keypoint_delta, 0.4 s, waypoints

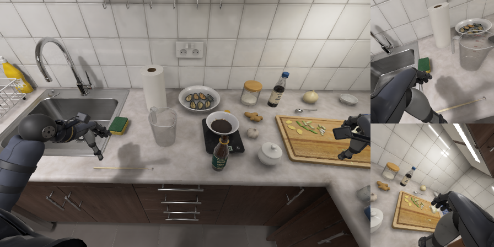R 443 373 308, 18 93 32, 44 -37 82, 80, tips 15 -1 124, 21 94 125, 4 95 125, -13 95 122, -27 96 107. L -293 500 393, 34 94 -4, 11 -9 -99, 96, tips 15 10 124, 21 -104 125, 4 -103 125, -13 -105 121, -28 -100 104. Base. Head 18 45. Camera 635, 0 71 71, 100 0 0

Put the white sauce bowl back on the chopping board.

R500500500502499503498503496t500500500i500500500r500501500l500500500 L518475562530486536518494456t500477501i500522501m500522500r500520500l501520504 B500500500 E498499
